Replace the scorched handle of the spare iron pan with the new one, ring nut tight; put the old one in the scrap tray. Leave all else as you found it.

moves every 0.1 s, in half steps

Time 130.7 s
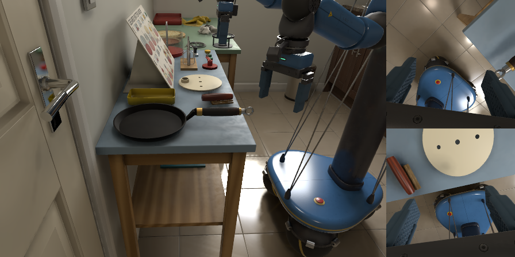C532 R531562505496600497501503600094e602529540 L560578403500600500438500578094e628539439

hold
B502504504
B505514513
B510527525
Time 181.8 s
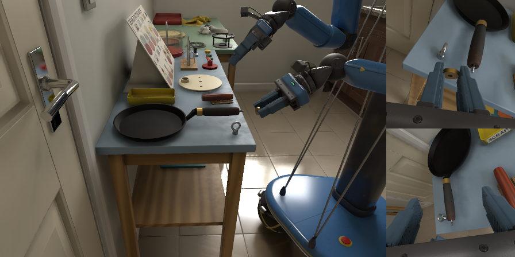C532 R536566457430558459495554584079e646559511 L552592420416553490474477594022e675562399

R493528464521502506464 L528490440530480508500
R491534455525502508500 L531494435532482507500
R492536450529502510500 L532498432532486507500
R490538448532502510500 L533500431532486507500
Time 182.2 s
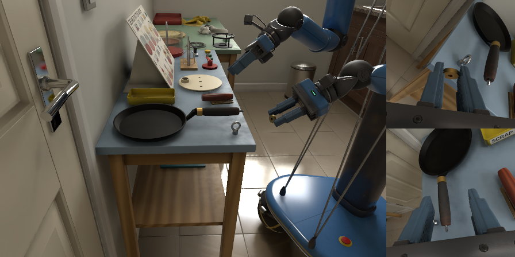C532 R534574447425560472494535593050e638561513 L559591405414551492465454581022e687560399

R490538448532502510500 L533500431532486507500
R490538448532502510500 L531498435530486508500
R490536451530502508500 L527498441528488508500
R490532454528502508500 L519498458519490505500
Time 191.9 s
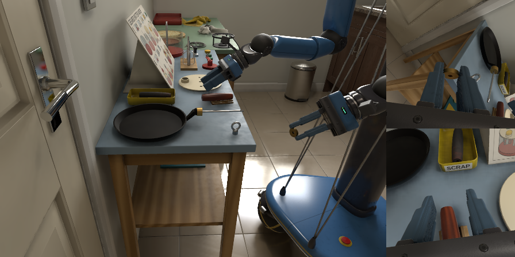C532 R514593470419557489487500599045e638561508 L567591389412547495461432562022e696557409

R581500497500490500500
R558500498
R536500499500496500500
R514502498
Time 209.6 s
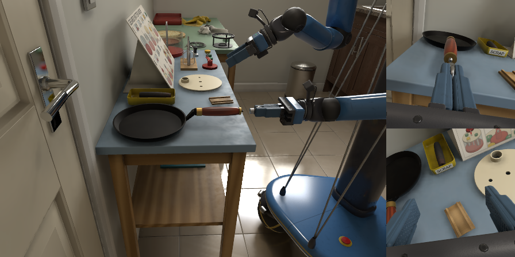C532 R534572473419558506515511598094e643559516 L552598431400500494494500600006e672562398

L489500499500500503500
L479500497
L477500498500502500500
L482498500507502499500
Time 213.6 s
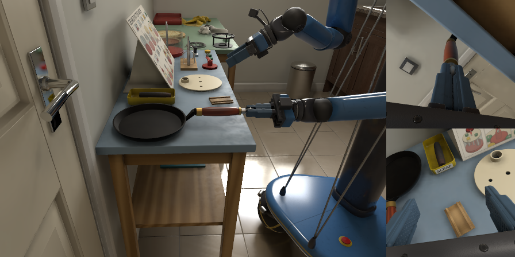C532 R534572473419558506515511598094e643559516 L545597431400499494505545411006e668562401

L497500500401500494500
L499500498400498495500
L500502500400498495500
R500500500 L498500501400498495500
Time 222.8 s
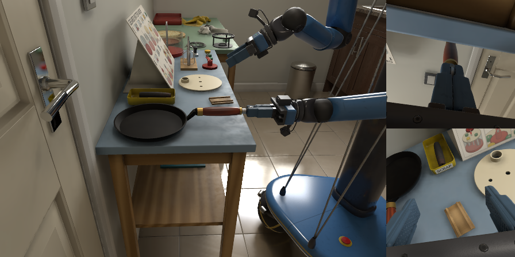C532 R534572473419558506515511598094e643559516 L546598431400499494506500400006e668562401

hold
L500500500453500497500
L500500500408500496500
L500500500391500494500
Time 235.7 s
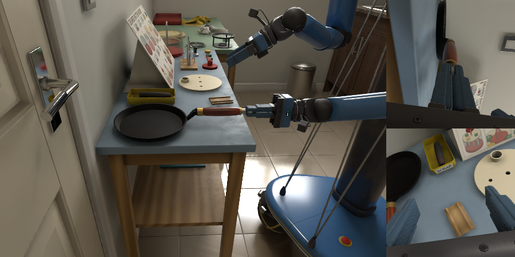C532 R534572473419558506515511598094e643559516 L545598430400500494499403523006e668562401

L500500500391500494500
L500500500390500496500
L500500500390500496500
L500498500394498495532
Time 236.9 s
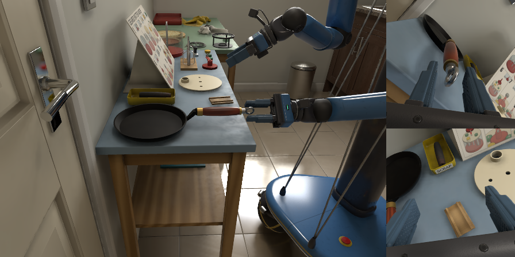C532 R534572473419558506515511598094e643559516 L545598431400499494496438578038e668562401

L500500500609500506500
L500500500609500506500
L500500500609500506500
L500500500609500506500
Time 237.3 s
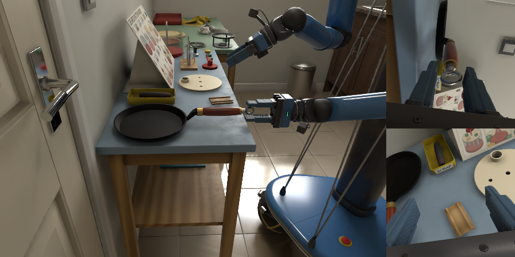C532 R534572473419558506515511598094e643559516 L545598430400500494501400496038e668562401

L500500500609502506500
L500500500609502506500
L500500500609500506500
L500498500609500506462
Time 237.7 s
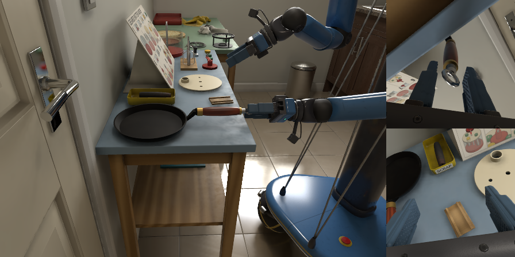C532 R534572473419558506515511598094e643559516 L545598430400499494505436424038e668562401

L500498500609500506500
L500500500602500506500
L501500502564500504500
hold
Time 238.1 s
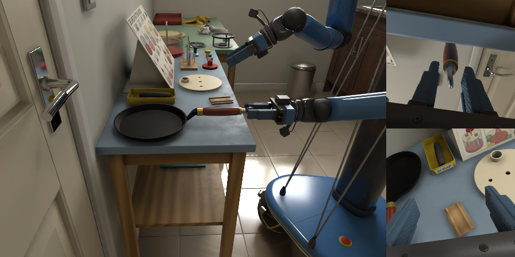C532 R534572473419558506515511598094e643559516 L545598431400499494506496400034e667562401

hold
hold
hold
hold
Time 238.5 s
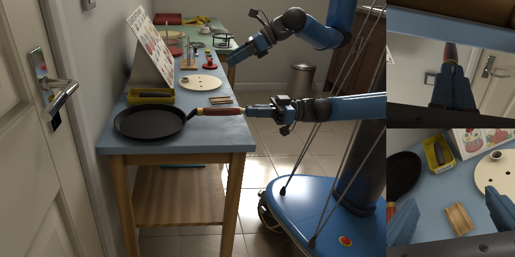C532 R534572473419558506515511598094e643559516 L545598431400499494506500400006e668562401

L500500500453500497500
L499500498408500496500
L500500500394500495500
L500500500393500493500
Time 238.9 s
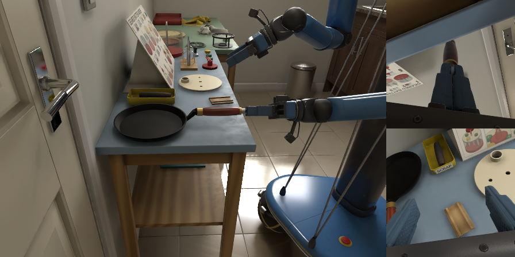C532 R534572473419558506515511598094e643559516 L545598430400499494505448415006e668562401

L500500500391498494500
L500500500391498494500
L500500500391500494500
L500500500391500494500
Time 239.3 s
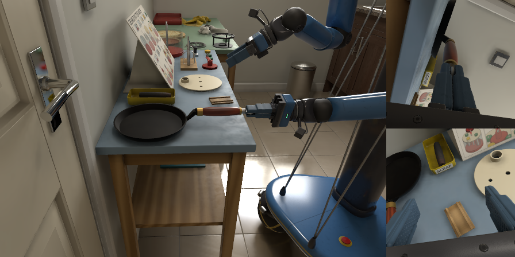C532 R534572473419558506515511598094e643559516 L545598430400499494501400492006e668562401

L500500500391498494500
L500500500391498494500
L499500498391500494500
L499500498390500496500
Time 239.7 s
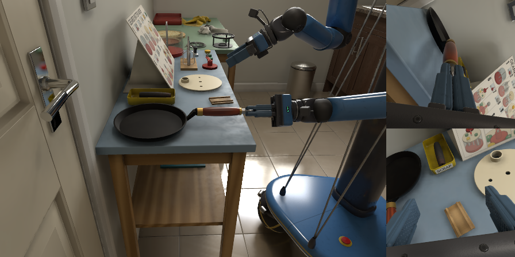C532 R534572473419558506515511598094e643559516 L545598430400500495497427568006e668562401

L500500500390498496500
L500498500394498495532
L500498500412498495500
L500500500441500497500
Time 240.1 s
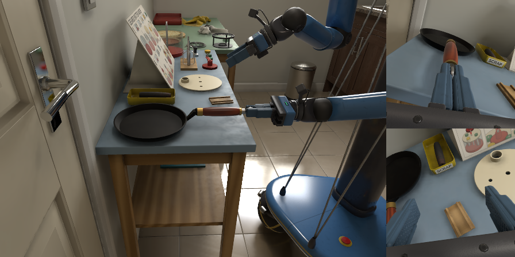C532 R534572473419558506515511598094e643559516 L545598431400500494494490599006e668562401

L500500500490500501500
L500500500538500502500
L498498501576500504500
L500498500599500506500
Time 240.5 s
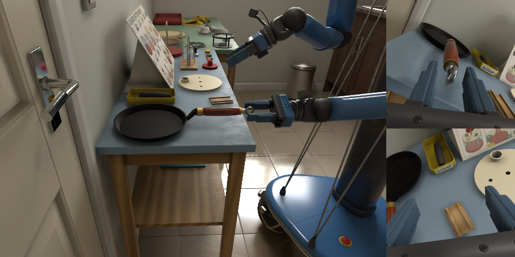C532 R534572473419558506515511598094e643559516 L545598431400500494495455589038e668562401

L500498500607500507500
L500500500609500506500
L500500500609502506500
L500500500609502506500
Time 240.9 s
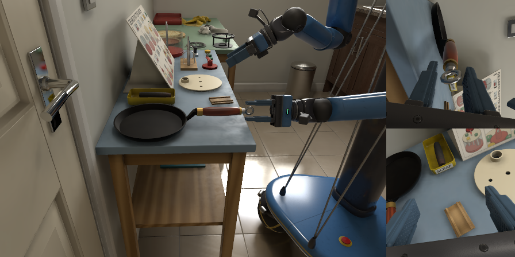C532 R534572473419558506515511598094e643559516 L545598431400500495499404527038e668562401

L500500500609500506500
L500498500609500506500
L500500500610500507500
L502500499609500506500
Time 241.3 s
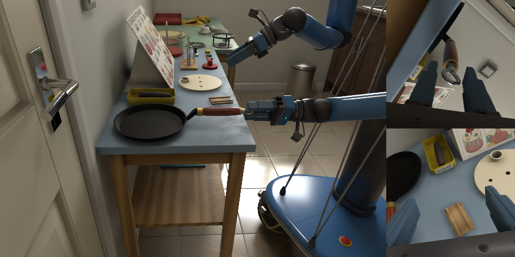C532 R534572473419558506515511598094e643559516 L545598431400499494504415447038e667562401

L500500500609502506500
L500500500609502506462
L500500500609500506500
L500500500600500505500
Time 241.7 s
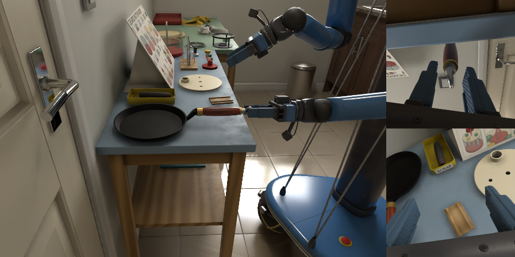C532 R534572473419558506515511598094e643559516 L545598430400499494506481402036e668562401

L500500500562500503500
L500498500523500502500
hold
L500500500
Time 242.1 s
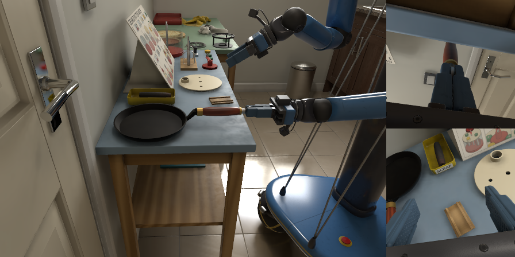C532 R534572473419558506515511598094e643559516 L545597431400499494506500400006e667562401

hold
hold
L500500500453500497500
L500500500407500494500
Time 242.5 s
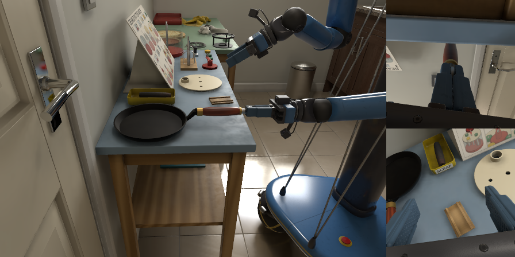C532 R534572473419558506515511598094e643559516 L545597430400499494506476403006e667562401

L500500500391500494500
L500500500391500494500
L500500500391498494500
L500500500391498494500
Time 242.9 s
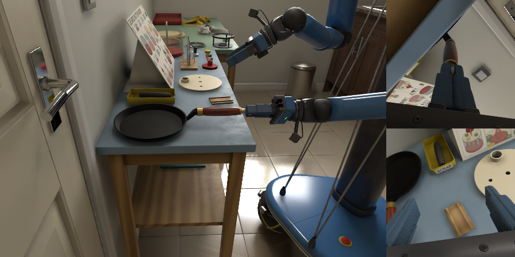C532 R534572473419558506515511598094e643559516 L545597430400499494504417444006e668562401

L500500500391498494500
L500500500391498494500
L500500500391498494500
L500500500391500494500
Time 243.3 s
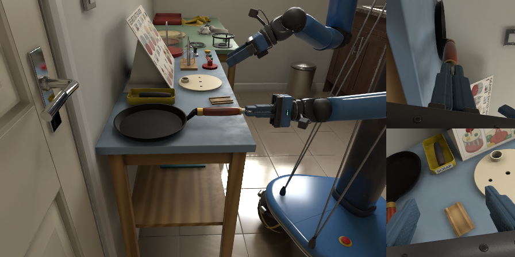C532 R534572473419558506515511598094e643559516 L545598431400500494498406533006e668562401

L499500498391500494500
L499500498394498495500
L500500500408498496500
L500498500429500496500
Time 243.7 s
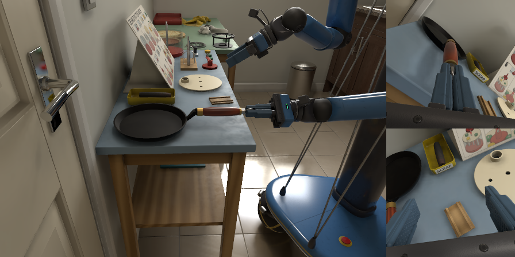C532 R534572473419558506515511598094e643559516 L545598431400500494495452587006e668562401

L500498500459500498500
L500500500
hold
L500500500498500501500
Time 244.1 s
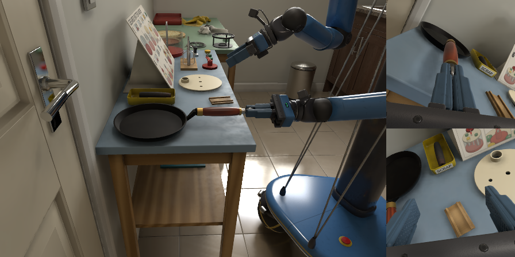C532 R534572473419558506515511598094e643559516 L545598431400500494495462592006e668562401

hold
hold
L500498500457500499500
L500498500422500497500
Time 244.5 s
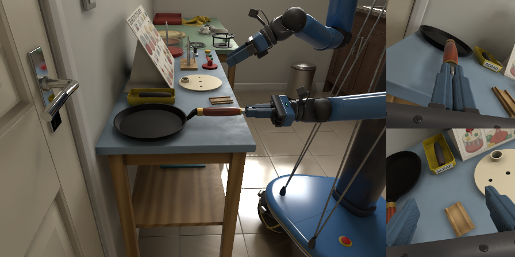C532 R534572473419558506515511598094e643559516 L545598431400500494495474596006e668562401

L500500500443500498500
L500500500479500499500
hold
hold
L500500500498500501500
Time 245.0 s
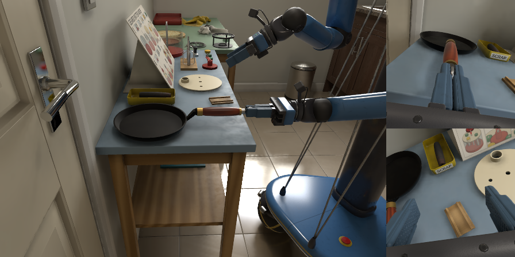C532 R534572473419558506515511598094e643559516 L545598430400500494494498600006e668562401

L500500500500500500539
L500498500500500500500
hold
hold
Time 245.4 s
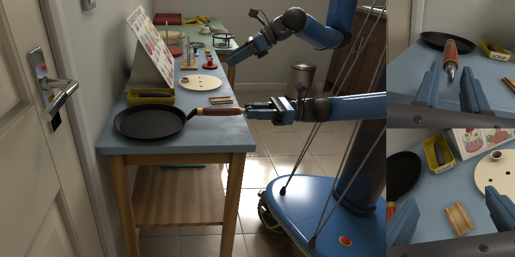C532 R534572473419558506515511598094e643559516 L545598430400500494494497600037e668562401

hold
hold
hold
L511500501
L527500501500500500540
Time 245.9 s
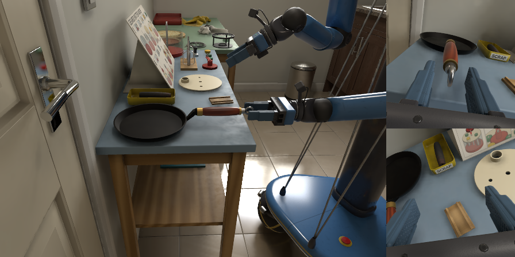C532 R534572473419558506515511598094e643559516 L546598431400500494494497600045e668562401

L549496503500500497540
L564490504499500493540
L551478502497500484540
L528470500496500477538
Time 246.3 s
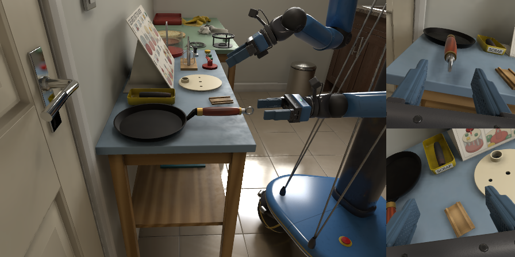C532 R534572473419558506515511598094e643559516 L556596431400504494494498600063e678561394

L514476501499500480500
L507486502500500487500
hold
L500498500
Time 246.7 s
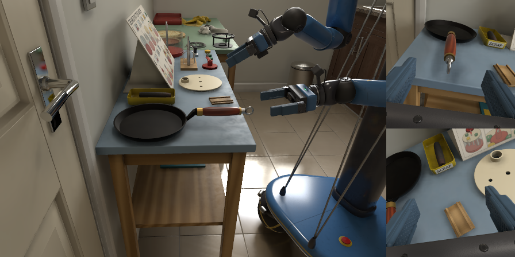C532 R534572473419558506515511598094e643559516 L559591431402517494494500600094e681560392

hold
hold
hold
hold
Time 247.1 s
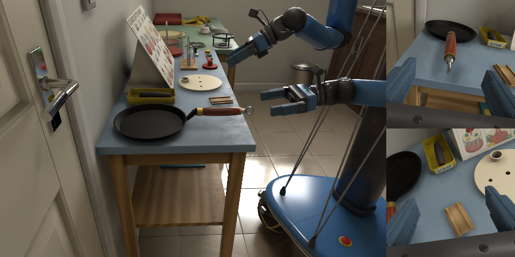C532 R534572473419558506515511598094e643559516 L559591431402517494494500600094e681560392

hold
hold
hold
hold
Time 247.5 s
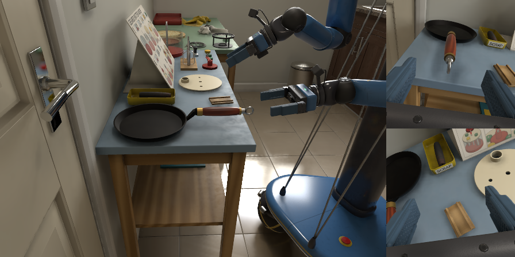C532 R534572473419558506515511598094e643559516 L559591431402517494494500600094e681560392

done
